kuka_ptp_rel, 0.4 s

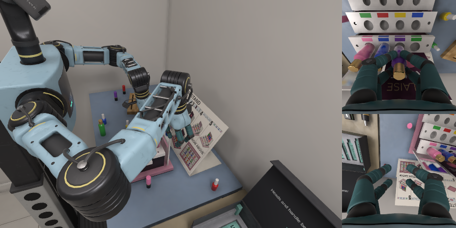R joints 111 68 -97 115 97 -90 -54, 452 -271 309, 15 3 -99, -20 98 0, 30, tips 19 -23 131, 19 23 131, -19 23 131, -19 -23 131. L joints 82 13 -84 103 72 -95 -2, 417 -32 213, 18 0 -98, 1 100 0, 4, tips 19 10 130, 19 -10 130, -19 -12 130, -19 11 130. Torso joints 812. Base. Camera 223 -679 767, 34 71 -61, 92 -38 7

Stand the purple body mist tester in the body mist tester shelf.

L: PTP_REL {A1 -0.09, A2 0.32, A3 -0.05, A4 0.37, A5 -0.07, A6 0.05, A7 0.05}
L: GRIP(0.0)
